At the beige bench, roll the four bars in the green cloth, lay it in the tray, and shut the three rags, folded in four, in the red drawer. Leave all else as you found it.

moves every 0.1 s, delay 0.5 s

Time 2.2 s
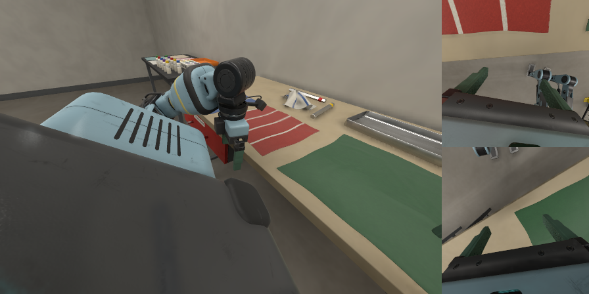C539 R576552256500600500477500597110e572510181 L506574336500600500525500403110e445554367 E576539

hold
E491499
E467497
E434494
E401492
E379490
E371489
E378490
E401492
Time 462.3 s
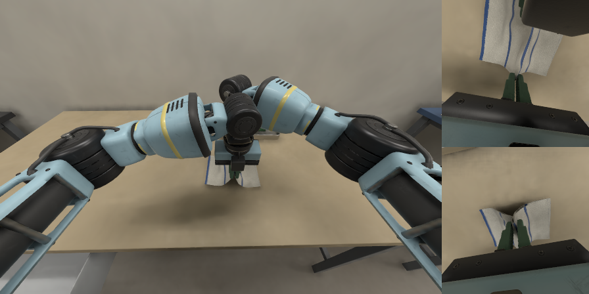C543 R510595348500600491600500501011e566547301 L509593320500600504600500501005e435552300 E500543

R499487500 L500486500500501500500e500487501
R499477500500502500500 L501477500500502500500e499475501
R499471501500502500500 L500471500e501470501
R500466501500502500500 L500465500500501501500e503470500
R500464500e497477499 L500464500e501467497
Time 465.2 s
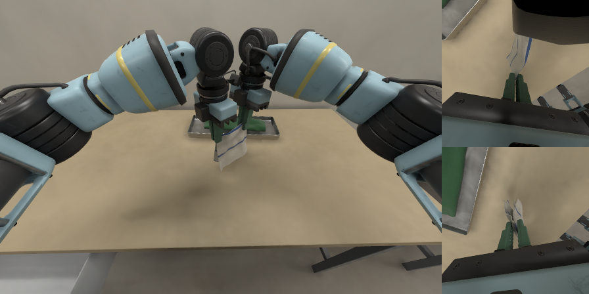C543 R518570350493600495557500418011e574533299 L495569334504600503557500418005e427534299 E500543

R501500498499514500500 L497500511500514500500
R501500498499514500500 L497500510501513500500
R500500497500513500500 L497500510501513500500
R499500497500513500500 L498500511500513500500
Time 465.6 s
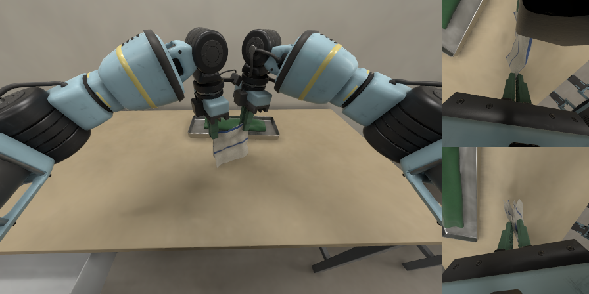C543 R519571350492600497538501408011e577533299 L493569339504600502538500408005e427534299 E500543

R499500498500512500500 L498500510500512500500
R500500499500509500500 L498499508500510500500
R500499499500506500500 L499499505500507500500
R500499499500504500500 L500500503501504500500
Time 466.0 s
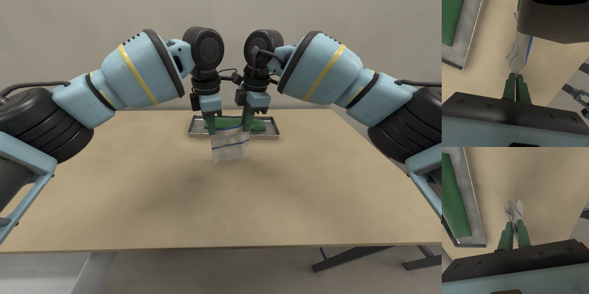C543 R519571349492600499518500402011e579533299 L491569344505600501518500402005e428534300 E500543

R500500499500502500500
hold
hold
hold
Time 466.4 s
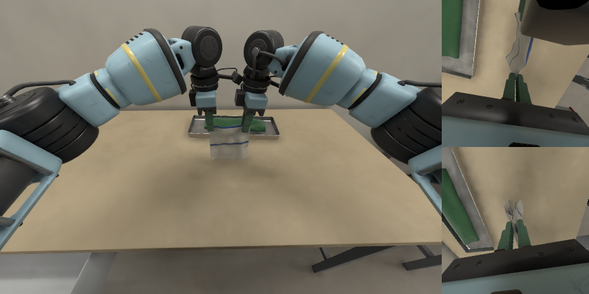C543 R519571348492600500503500400011e579533298 L491569347505600500503500400005e430534300 E500543

hold
hold
hold
hold
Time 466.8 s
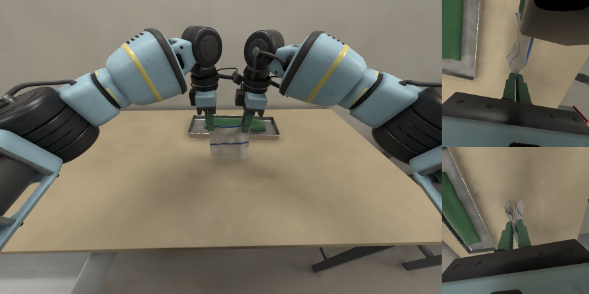C543 R519571348492600500501500400011e580533298 L491569347505600501502501400005e430534300 E500543

hold
hold
B496503500
B489508500
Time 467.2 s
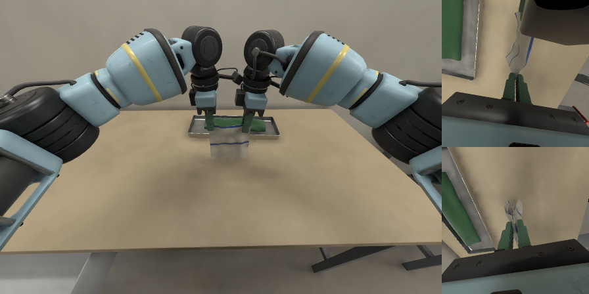C543 R519571348492600500501500400011e580533298 L491569347505600501502501400005e430534300 E500543

L499499499 B480515501
L498498498500500500500 B472522501
B465527501
B460530501
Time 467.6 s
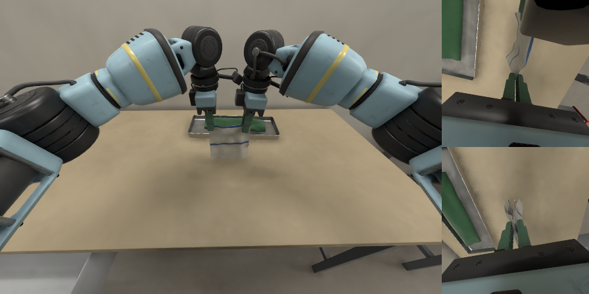C543 R519571348491600500501500400011e579533298 L491569347505600501502500400005e430534299 E500543

B457532501
B457533501
B459531501
B463528501
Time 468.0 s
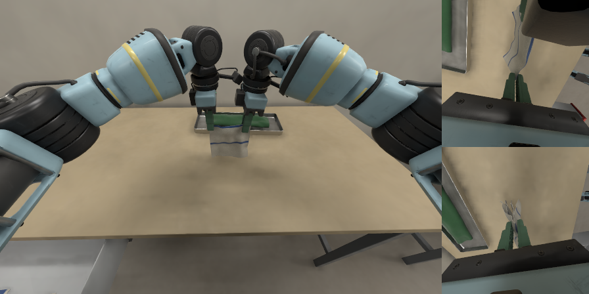C543 R519571348491600500501500400011e580533298 L491569348505600500502500400005e431534299 E500543

B469524501
B477518501
B485511501
hold
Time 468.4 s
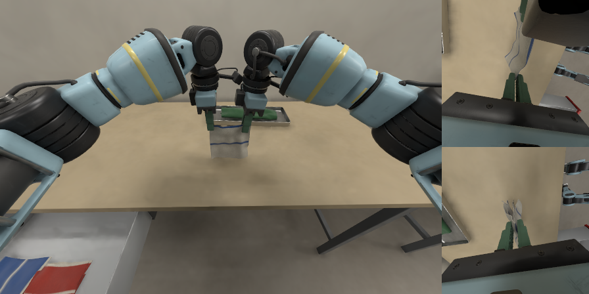C543 R519571348492600500501500400011e580533299 L491569348505600500502500400005e431534300 E500543

B499502500
B498504499
B496509500
B493513500
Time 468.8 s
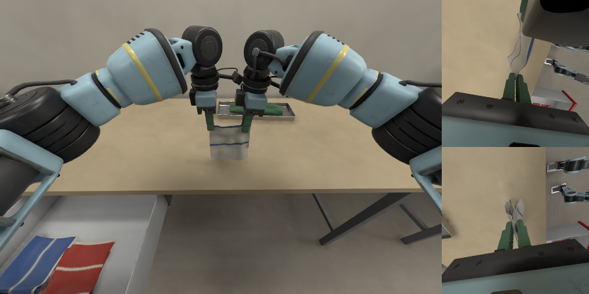C543 R519571348492600500501500400011e580533299 L491569348505600501502501400005e431534300 E500543

B491517500
B490520500
B488523500
B487526500
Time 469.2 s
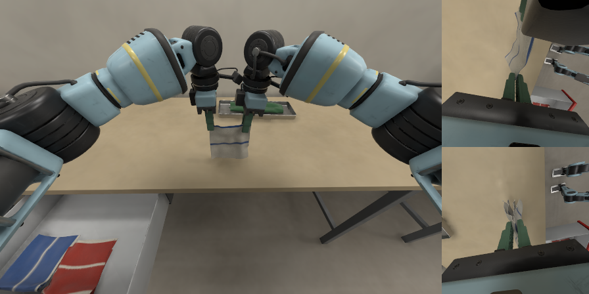C543 R519571348491600500501500400011e579533298 L490569348505600500502500400005e430534299 E500543

B486528500
B484530500
L500500500 B483532499
B483534499
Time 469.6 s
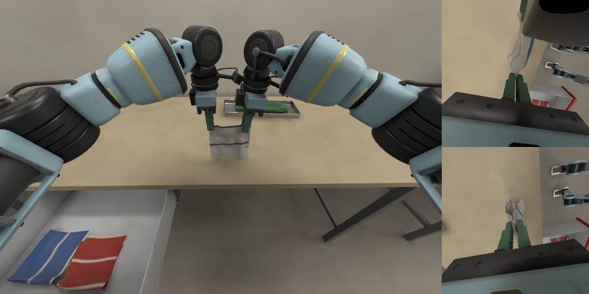C543 R519571348491600500501500400011e579533298 L491569348505600500502500400005e430534299 E500543

B482536500
B481537500
B481538500
B481538500
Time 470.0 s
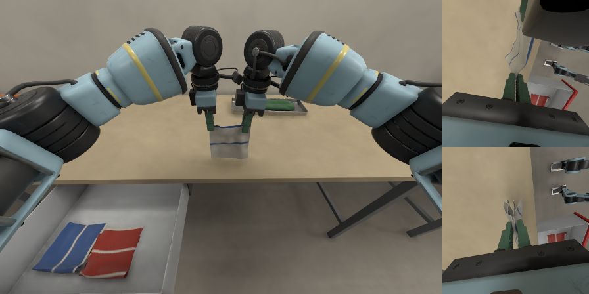C543 R519571348492600500501500400011e580533298 L491569348505600500502500400005e431534300 E500543

B481538500
B481537500
B481536500
B482536500
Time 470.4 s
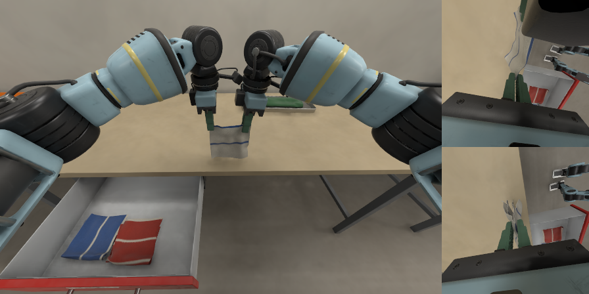C543 R519571348492600500501500400011e580533298 L491569348505600500502500400005e431534300 E500543

B483535499
B484532499
B484530500
B485528500
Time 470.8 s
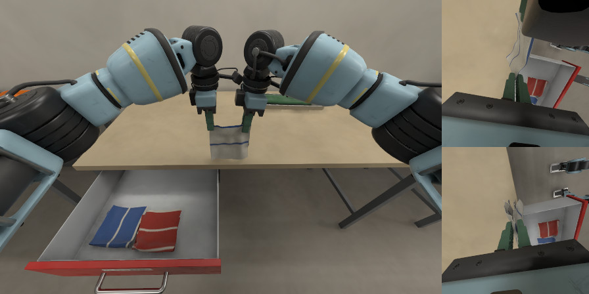C543 R519571348492600500501500400011e580533298 L491569348505600500502500400005e431534300 E500543

B487525500
B489522500
B490520500
B492517500
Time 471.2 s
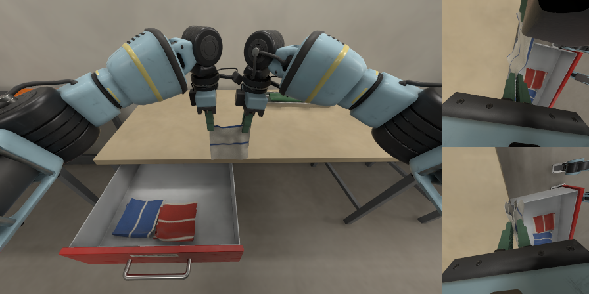C543 R519571348492600500501500400011e580533298 L491569348505600500502500400005e431534300 E500543

B494513500
B496509500
B497505500
hold
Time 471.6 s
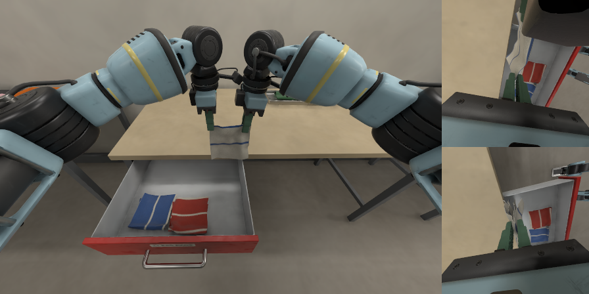C543 R519571348492600500501500400011e580533298 L491569348505600500502500400005e431534300 E500543

hold
hold
hold
hold
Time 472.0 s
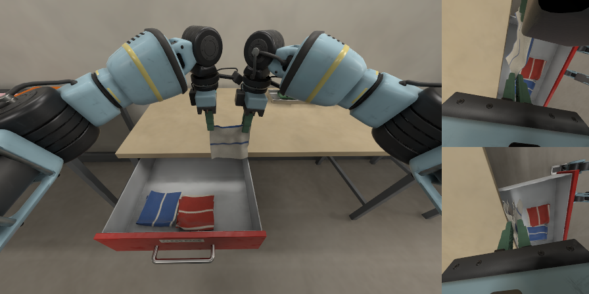C543 R519571348492600500501500400011e580533298 L491569348505600500502500400005e431534300 E500543

hold
hold
hold
hold
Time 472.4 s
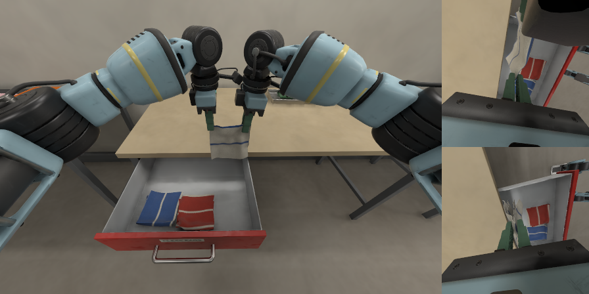C543 R519571348492600500501500400011e580533298 L491569348505600500502500400005e431534300 E500543

hold
hold
hold
hold
hold
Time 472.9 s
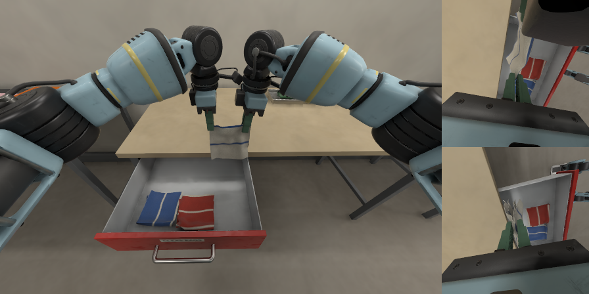C543 R519571348492600500501500400011e580533298 L491569348505600500502500400005e431534300 E500543

hold
R501504501 L501504500
R501509501501500499500 L501510501501500499500
R502516502502500498500 L502516502502500498500
